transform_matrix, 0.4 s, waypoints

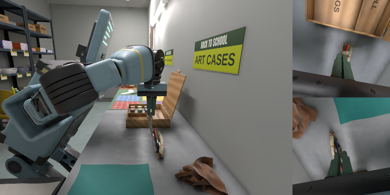R 499 -209 197, 0 6 -100, -100 -10 -1, 7. L 492 6 156, 1 -3 -100, 99 10 0, 2. Base. Camera 495 -791 398, -3 97 -23, 100 3 2
right matrix: 0.098 -0.995 0.002 0.499 -0.994 -0.098 0.058 -0.209 -0.058 -0.008 -0.998 0.197; gripper: 0.007
left matrix: -0.101 0.995 0.005 0.492 0.994 0.101 -0.028 0.006 -0.028 0.003 -1.000 0.156; gripper: 0.002
base: 0.000 0.000 0.000

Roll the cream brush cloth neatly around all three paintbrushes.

right matrix: 0.098 -0.995 0.002 0.499 -0.993 -0.098 0.058 -0.208 -0.057 -0.007 -0.998 0.198
left matrix: -0.101 0.995 0.006 0.492 0.994 0.101 -0.027 0.006 -0.028 0.003 -1.000 0.156; gripper: 0.000
